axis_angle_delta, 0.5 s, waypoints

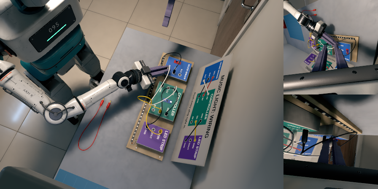R 518 271 69, 40 84 -37, -90 43 -1, 10. L 416 364 247, 24 -62 -74, -30 68 -67, 23. Camera 732 -214 1071, -21 28 -94, 78 63 2

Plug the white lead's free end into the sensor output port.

right position: -0.2 -0.2 -1.8; rotation: -0.78 0.59 -0.21 1.8; gripper: 0.0
left position: 0.1 0.1 -0.1; rotation: -0.92 0.38 0.11 0.1
